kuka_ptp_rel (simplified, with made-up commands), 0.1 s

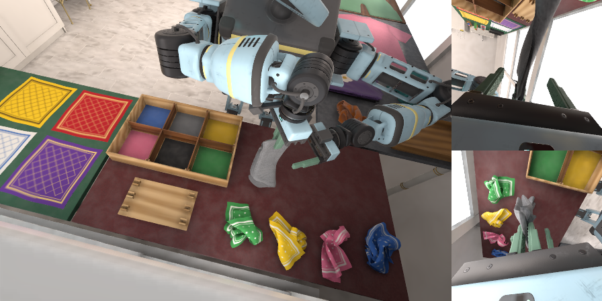R joints 129 0 -82 75 106 -101 142, 458 65 349, -1 2 -100, -90 -43 0, 8. L joints 118 72 -107 135 -128 1 -150, 436 119 292, 44 -88 -19, 89 45 1, 89. Torso joints 446. Base. Camera 785 -43 793, -51 -4 -86, -22 97 9

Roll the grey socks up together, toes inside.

R: PTP_REL {A1 -0.01, A2 -1.01, A3 0.03, A4 -0.53, A5 -0.08, A6 0.13, A7 0.45}
R: GRIP(7.7)
